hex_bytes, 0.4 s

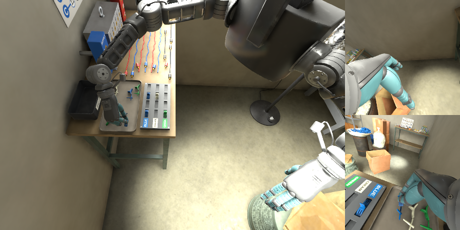R -171 662 344, 34 94 3, -1 4 -100, 0, tips 14 38 124, 17 51 125, 6 44 68, -10 41 60. L 340 513 65, 0 100 0, 79 0 62, 96, tips 15 12 123, 21 -106 124, 4 -106 125, -13 -107 122. Camera 700, 5 87 50, 100 -5 0

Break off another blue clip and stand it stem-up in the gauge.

7C181485F804847800FFF800800800800800800800800800800800800800800800800800800000800800800800800800800800800800800800
